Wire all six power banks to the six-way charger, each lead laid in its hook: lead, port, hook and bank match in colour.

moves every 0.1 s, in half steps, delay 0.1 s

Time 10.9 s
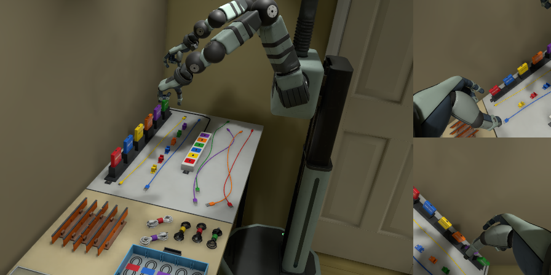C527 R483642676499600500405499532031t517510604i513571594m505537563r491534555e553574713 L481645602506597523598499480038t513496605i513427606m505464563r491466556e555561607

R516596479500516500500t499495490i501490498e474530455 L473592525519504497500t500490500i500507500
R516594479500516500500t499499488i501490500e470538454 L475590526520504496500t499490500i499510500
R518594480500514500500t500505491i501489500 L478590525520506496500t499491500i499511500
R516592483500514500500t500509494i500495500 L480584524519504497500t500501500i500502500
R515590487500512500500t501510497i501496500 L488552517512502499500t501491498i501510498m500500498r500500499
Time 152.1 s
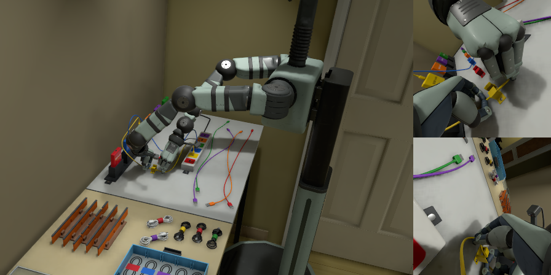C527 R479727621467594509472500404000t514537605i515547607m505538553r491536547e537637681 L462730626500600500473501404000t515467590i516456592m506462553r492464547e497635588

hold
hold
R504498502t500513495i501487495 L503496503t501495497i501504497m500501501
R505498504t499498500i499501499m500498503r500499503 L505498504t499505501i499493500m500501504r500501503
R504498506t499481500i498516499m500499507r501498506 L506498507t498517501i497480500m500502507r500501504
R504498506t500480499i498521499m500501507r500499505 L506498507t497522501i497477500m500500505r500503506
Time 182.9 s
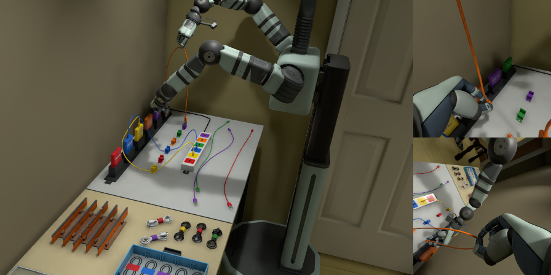C527 R487622690467594509473500404000t514533591i516544592m505538553r492536547e564580749 L473693689535583543580497440000t512470604i514456606m506463555r492465549e517604629

R487524525 L467500505494468504500t502492498r500499499
R487524525 L465502504495468506500
R487526525 L463502505495468506500
R485524524500502500500 L460504506494470504500
R486522522 L457506507494472504500
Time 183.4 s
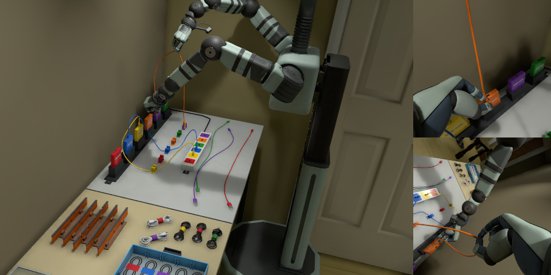C527 R482629698467594509473500404000t514533591i516544592m505538553r492536547e562585752 L462693691518586548594499467000t513470605i514456606m506462554r492464548e519602634

R488522521 L462506507496474505500
R494514513 L476502505497482503500
R498504504 L491500500497492501500
R503500499 L499498497
hold
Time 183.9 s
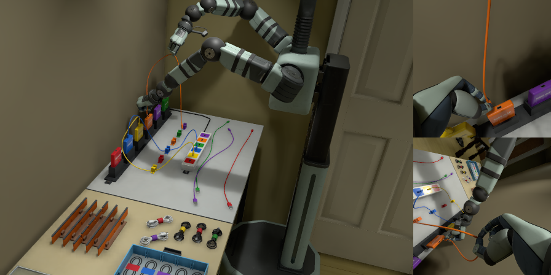C527 R479634702467594509472500404000t514533591i516544592m505538553r492536547e560587753 L453695692507588547599500486000t513470605i514456606m506462554r492464548e519605639

R503498499
hold
hold
hold
hold
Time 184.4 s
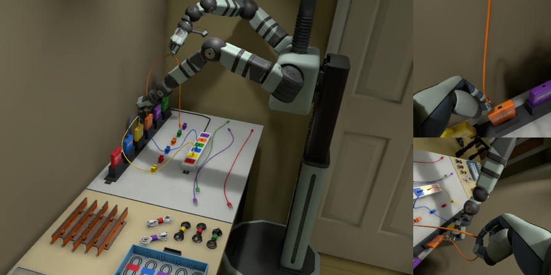C527 R479634702467594510472500404000t514533591i516544592m505538553r492536547e560587753 L453695692507588547599500486000t513470605i514456606m506462554r492464548e519605639

hold
hold
hold
hold
hold
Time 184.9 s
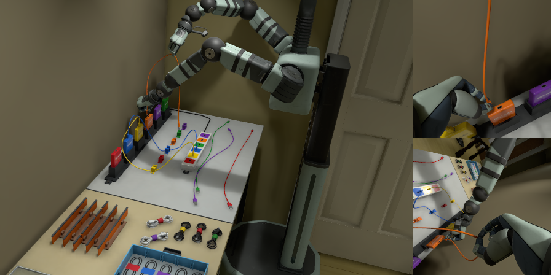C527 R479634702467594510472500404000t514533591i516544592m505538553r492536547e560587753 L453695692507588547599500486000t513470605i514456606m506462554r492464548e519605639

hold
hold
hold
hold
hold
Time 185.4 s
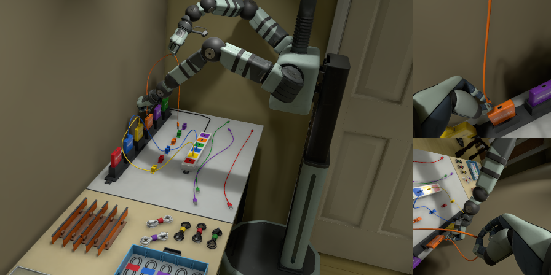C527 R479634702467594510472500404000t514533591i516544592m505538553r492536547e560587753 L453695692507588547599500486000t513470605i514456606m506462554r492464548e519605639

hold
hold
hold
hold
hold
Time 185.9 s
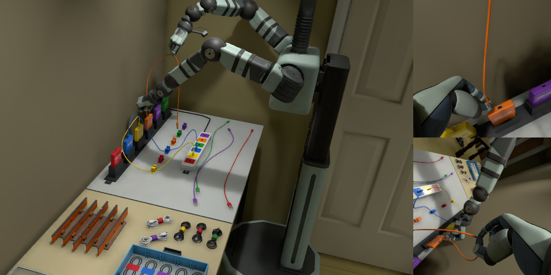C527 R479634702467594510472500404000t514533591i516544592m505538553r492536547e560587753 L453695692507588547599500486000t513470605i514456606m506462554r492464548e519605639

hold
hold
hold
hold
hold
L507500510502502505500
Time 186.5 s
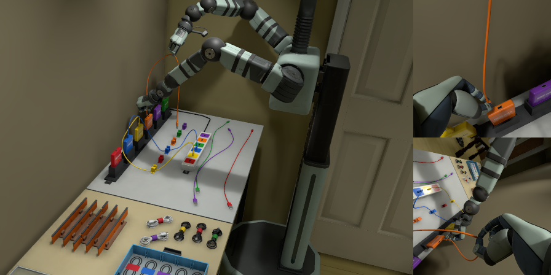C527 R479634702467594510472500404000t514533591i516544592m505538553r492536547e560587753 L453695692507588547599500486000t513470605i514456606m506462554r492464548e519605639

L511504520503504508500
L512506518501506507500
L510506513502504505500
L506506507501502503500
L504508502
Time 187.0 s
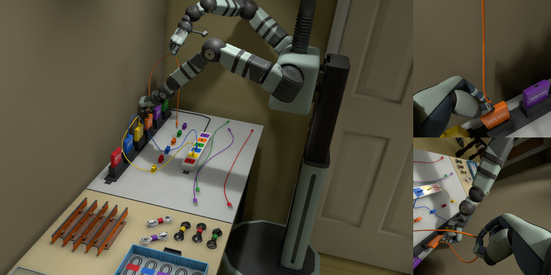C527 R479634702467594510472500404000t514533591i516544592m505538553r492536547e560587753 L455697696504588548598505482000t513470605i514456606m506462554r492464548e520607641

L501508498
L501506498
L503504499
hold
hold
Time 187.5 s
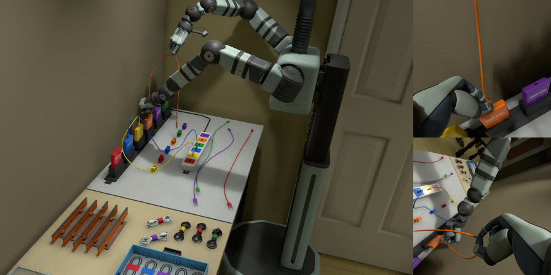C527 R479634702467594510472500404000t514533591i516544592m505538553r492536547e560587753 L455698696504588548598505482000t513470605i514456606m506462554r492464548e519608641

hold
hold
hold
L503504499499502497500t501488496i503513495
L503506499499504493500t502481493i504520491
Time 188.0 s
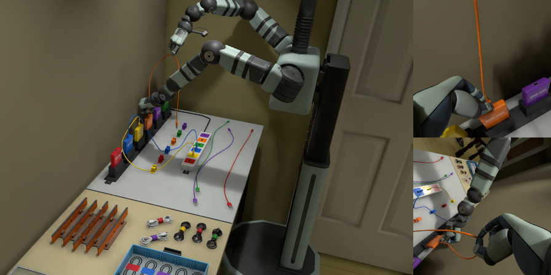C527 R479634702467594510472500404000t514533591i516544592m505538553r492536547e560587753 L455698696504588548598505482000t513470605i514456606m506462554r492464548e519608641

L503510499498504490500t502480492i503520490m500500499r500500499
L504510500497504492500t502479491i501521489
L504510500498504495500i503521490
L505508498m500500499
hold
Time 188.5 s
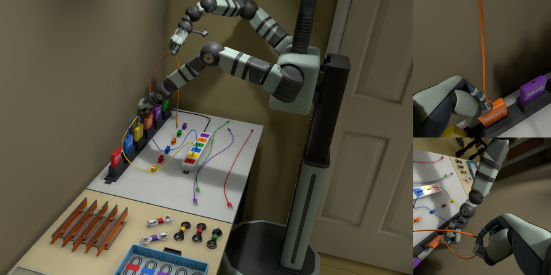C527 R479634702467594510472500404000t514533591i516544592m505538553r492536547e560588753 L455699696511588547598499478000t513469604i514456606m506462553r492464547e519610641

hold
hold
hold
hold
L505510498497500497500
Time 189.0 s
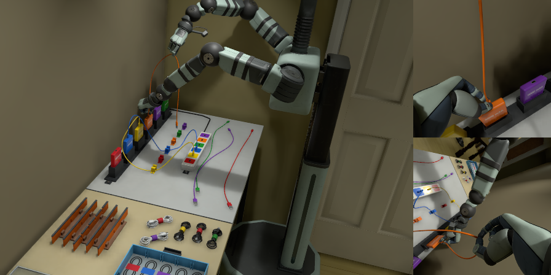C527 R479634702467594510472500404000t514533591i516544592m505538553r492536547e560588753 L455699696511588547598499478000t513469604i514456606m506462553r492464547e519610641

L505514498496502494500
L507516499497504492500
L508518497497502492500
L508520497497502492500
L508520497497504492500
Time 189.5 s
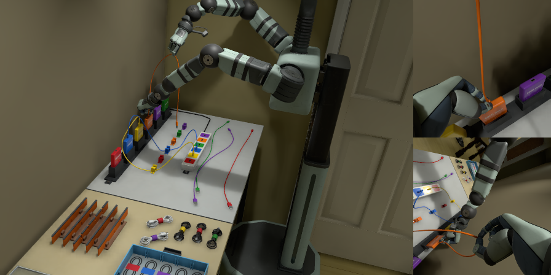C527 R479634702467594510472500404000t514533591i516544592m505538553r492536547e560588753 L455700696515588545597495477000t513469604i514456606m506462553r492464547e518612640

L510518498
hold
hold
hold
L510520498
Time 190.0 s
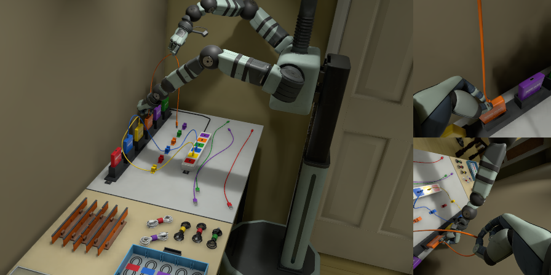C527 R479634702467594510472500404000t514533591i516544592m505538553r492536547e560588753 L455700696517588545597493476000t513469604i514457606m506462553r492464547e518613640

L510522498
L511524496
L511526496
L510522498
L507514499
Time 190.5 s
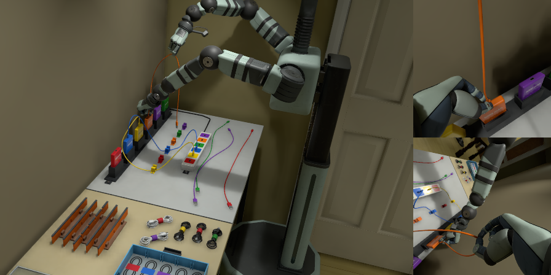C527 R479633702467594510472500404000t514533591i516544592m505538553r492536547e560588753 L455701696517588545597493476000t514469604i514457606m506462553r492464547e518613640

L504508500
L503502499
L503502499
L503502499
hold
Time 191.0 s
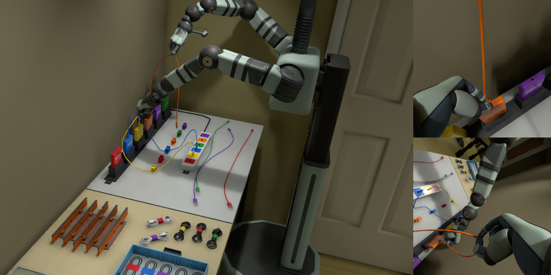C527 R479634702467594510472500404000t514533591i516544592m505538553r492536547e560588753 L454700696518588544597492476000t513469604i514457606m506462553r492464547e518613640

hold
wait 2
L503500497t501489497i502511496
L502498496t501500500i500499500
L502498496t500501500
Li499499500
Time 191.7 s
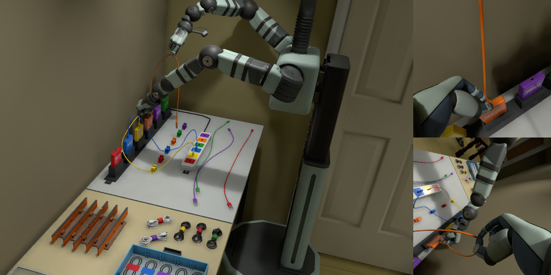C527 R479634702467594510472500404000t514533591i516544592m505538553r492536547e560587753 L454700696519588544597492476000t514471605i516456606m506462553r492464547e518613640

Lt499500499i499498500
L502494495
L499482487t500503499i499492500
L500472480t500507500i498483500m500501504r500501504
L507472479t500510500i499483498m500500505
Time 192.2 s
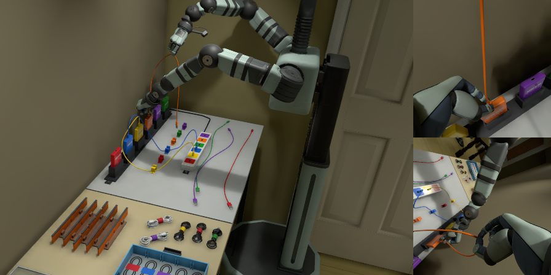C527 R479634702467594510472500404000t514533591i516544592m505538553r492536547e560587753 L454699695519588544597492476002t513473604i514455606m506462553r492464547e518611639

L517480481499500502500t500506500i499491499m500501507r500501505
L537494486498500504500t500502500i500499500m500500505r500501504
L556510492498502505500t500498500m499500504r500501504
L563518496498502505500e513480519
L564520494498502505500m500500502
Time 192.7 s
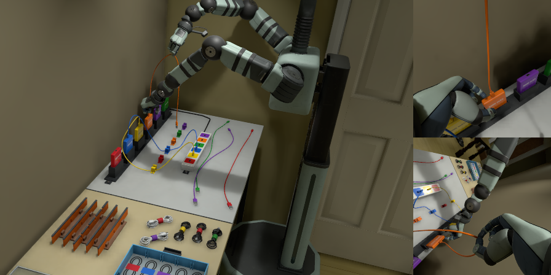C527 R479634702467594510472500404000t514533591i516544592m505538553r492536547e560587753 L461696691516589543597494475015t513481604i513442605m506463561r492466554e520602638

L562518493497502507500
L562518493498502505500
L560518494498502505500
L555516494498502505500
L537510497
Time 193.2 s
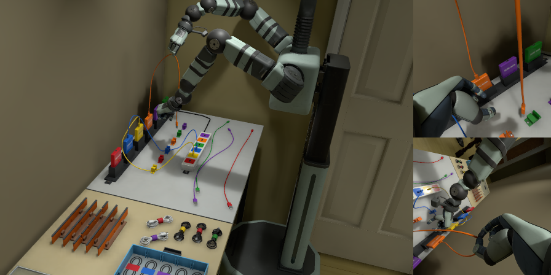C527 R479634702467594510472500404000t514533591i516544592m505538553r492536547e560587753 L478702689512591540597499474014t513479604i513442605m506464562r492466555e524598643

L516504498
L507500499
hold
hold
hold
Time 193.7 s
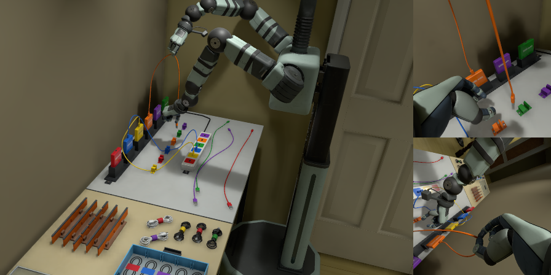C527 R479634702467594510472500404000t514533591i516544592m505538553r492536547e560587753 L482703688511591540596500473014t513479604i513442605m506464562r492466555e524597644

L503500499499500502500
Re506488492
Re513476486
Re512474483
Re510474483
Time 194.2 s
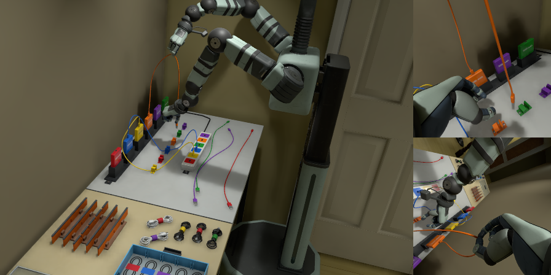C527 R479634702467594509472500404000t514533591i516544592m505538553r492536547e562585752 L482704688510591539596500473014t513479604i513442605m506464562r492466555e525597644

R503500499e508476482 L501498498
Re506480481
hold
hold
hold
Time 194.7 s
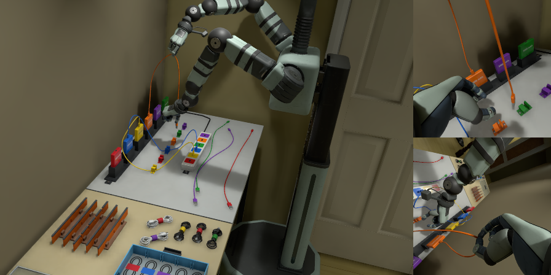C527 R479634702467594509472500404000t514533591i516544592m505538553r492536547e565578748 L482703688510591539596500473014t513479604i513442605m506463562r492466555e524597644

hold
R504498502500514500500 L502498496498502499500
R505498502500528500500 L499500493497504501500
R508498501500534500500 L497500492497504503500
R506498501502536501500 L499500493495504502500
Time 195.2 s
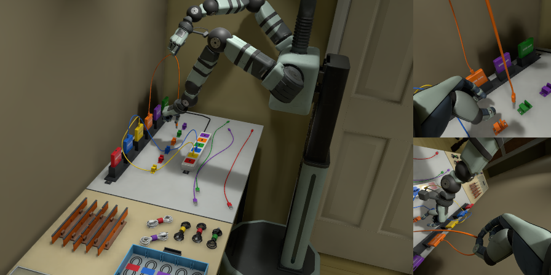C527 R479634703468594513462500407000t514533591i516544592m505538553r492536547e566577748 L482704688511592538596500472014t513479604i513442605m506464562r492466555e524597644

R505500502502534501500 L499498493495504502500
R505500502500534500500 L497500492497506503500
R505498502500534500500 L497500492497506503500
R505498502500534500500 L499500493497504503500
R505498502500534500500 L499498493497504503500
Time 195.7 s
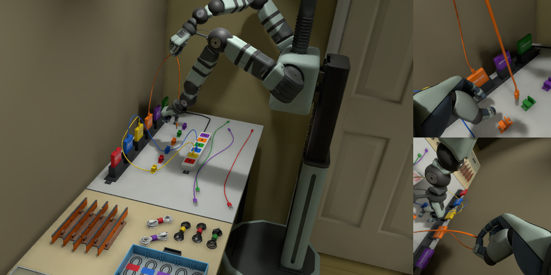C527 R480634704474594522434500425000t514533591i516544592m505538553r492536547e569573745 L481704686511594534595501468014t513479604i513442605m506463562r492466555e524597644

R506500501500534500500 L499500493495504502500
R504498502502532501500 L497500492495504502500
R504498502502528501500 L498500495497504501500
R504500502500518500500
R504500502500508500500 L501498498
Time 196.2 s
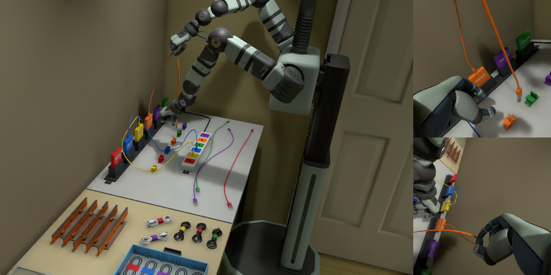C527 R481634705482594530414500448000t514533591i516544592m505538553r492536547e569570738 L480704684510595530593501464014t513479604i513442605m506464562r492466555e524597644

R504498502500504500500 L503498499499500502500
hold
R503498499
hold
hold
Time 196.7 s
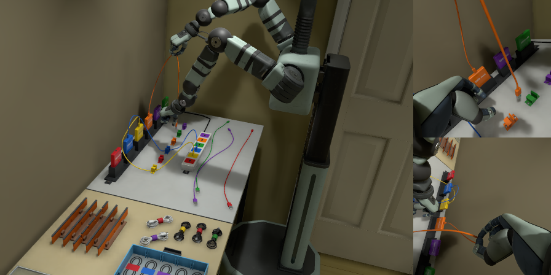C527 R481634705483594530412500452000t514533591i516544592m505538553r492536547e569570737 L480704684509595529593502464014t513479604i513442605m506463562r492466555e525597644

hold
hold
hold
L514508517500488500500
L527518534500476500500e510512531
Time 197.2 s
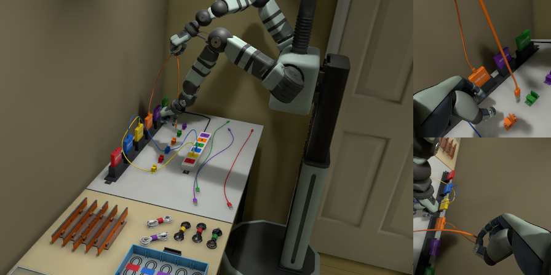C527 R481634705483594530412500452000t514533591i516544592m505538553r492536547e569570737 L480704684510595529593502464014t513479604i513442605m506463562r492466555e525597644

L532520541498472499500e506518527
L530518542498474499500e502520521
L521516536499482502500e495524511
L512514527e489526500
L505510522500496500500e490524498
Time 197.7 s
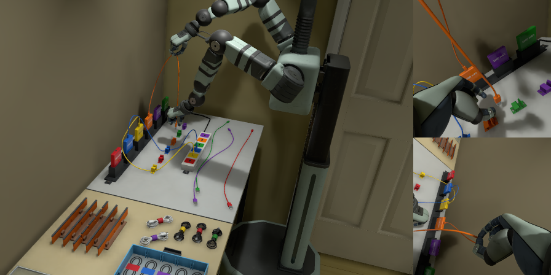C527 R481634706483594530412500452000t514533591i516544592m505538553r492536547e569570737 L486710694504595530599501485014t513479604i513442605m506463562r492466555e526601650

L505508518e492520499
L505504513
hold
L504500502
hold
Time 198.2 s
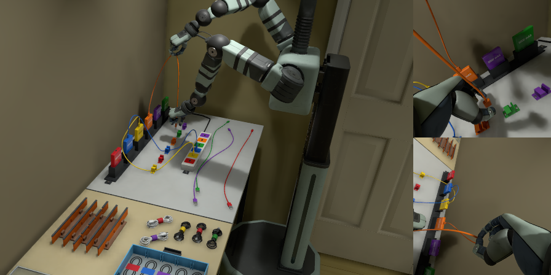C527 R481634705483594530412500452000t514533591i516544592m505538553r492536547e569570737 L487711699503595530599501486014t513479604i513442605m506463562r492466555e524605650

hold
hold
L498500495t500497500i500503500
L496502494t500496500i500505500
L498502495t500496500
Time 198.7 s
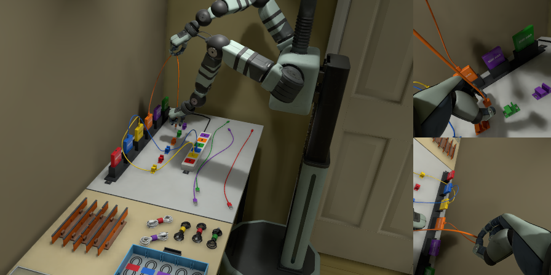C527 R481634705483594530412500452000t514533591i516544592m505538553r492536547e569570737 L487712698503595530599501486012t513478604i513444605m506463562r492466555e524605650

Lt500496500i500505500
Lt499496500i500505500
Lt499496500i500505500
Lt499496500i500505500
Lt500496500i501505500
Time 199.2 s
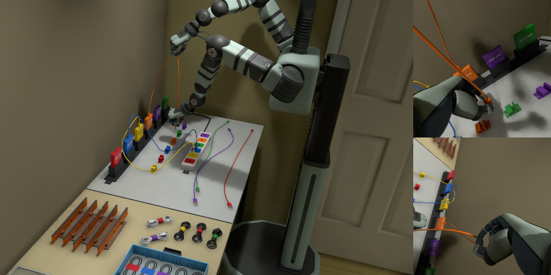C527 R481634705483594530412500452000t514533591i516544592m505538553r492536547e569570737 L486712698503595530599501486002t512472604i513451606m506463563r492466555e524605650

Lt500496500i501506500
Lt500499499i500503499
Lt501494498i501506497m500500498r500500499
Lt501492497i501507497m500500497r500500497
hold
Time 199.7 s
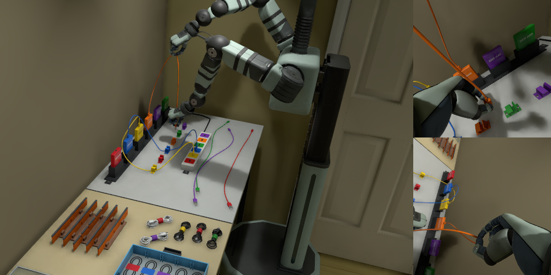C527 R481634705483594530412500452000t514533591i516544592m505538553r492536547e569570737 L486712698503595530599501486000t512470604i514454605m506463561r492466555e524605650

Lm500500497
Lt501493498i501507498m500500497r500500498
Lr500500498
R503502497500498500500 L507496499m500500497r500500498
R503516493495488496500 L531478490504502500500
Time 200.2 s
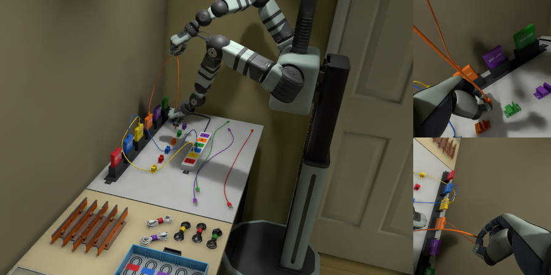C527 R481634705483594530412500452000t514533591i516544592m505538553r492536547e569570737 L487712698503595530599501486000t512470604i514454606m506463557r492466551e524605650

R501532487493476490500 L555460481507502499500m500500498r500499498
R502540486492472490500 L565452477507502499500
R503540484492470490500 L567452477507502499500
R503540484492470490500 L565456477507502499500
R501540483492472490500 L563462478507502499500m500499499r500499499
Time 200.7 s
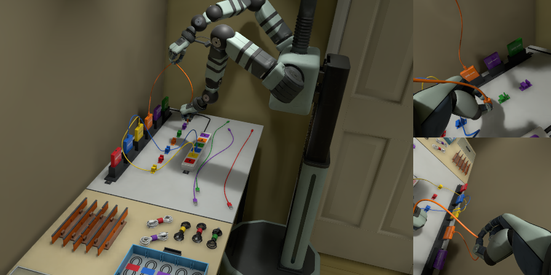C527 R481643701486597520426503433000t514533591i516544592m505538553r492536547e565575742 L502702693504593536599501485000t512470604i514454606m506463555r492465549e527594646

R500540485491472491500 L554476478507502499500
R500540485491470491500 L544490480507502499500
R500540485492470490500 L534508482507502499500
R501542483492472490500 L524524485507502499500
R501542483492472490500 L517538486505502498500
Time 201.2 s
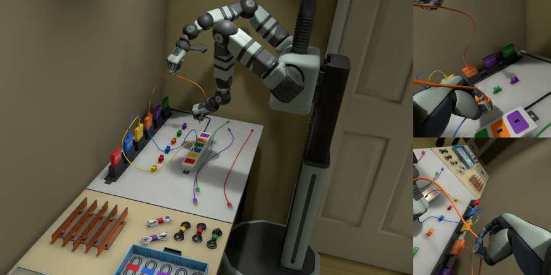C527 R481655697491599509448503415000t514533591i516544592m505538553r492536547e558584745 L514699688506590542598502483000t512470604i514454606m506462554r492464548e528590643

R501540483492472490500 L511548485505502498500
R501536483492472490500 L507552485507500499500
R502532486493476492500 L506548487507500499500
R501522492495484496500 L505530494
R503510497 L503512497
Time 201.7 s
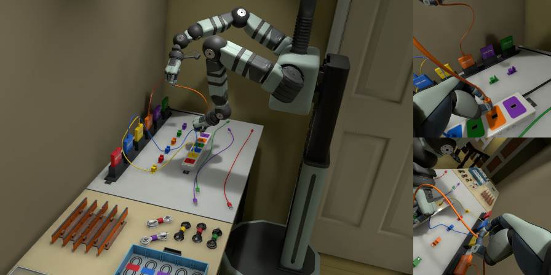C527 R481666693499600500470500405000t514533591i516544592m505538553r492536547e551595743 L516712684508588547598501482000t512470604i514454606m506462554r492464548e520604640

R505500498500498500500 L504502500
hold
hold
R500500500
hold
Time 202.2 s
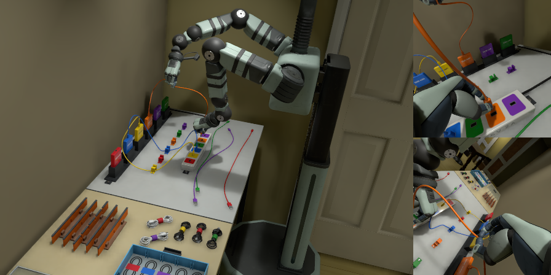C527 R481666692500600500472500404000t514533591i516544592m505538553r492536547e550596742 L516713684508588547598501482000t512470604i514454606m506462554r492464548e520606640

hold
L508508497501500503500
L513518495503498503500
L511518496
L505512498502500501500
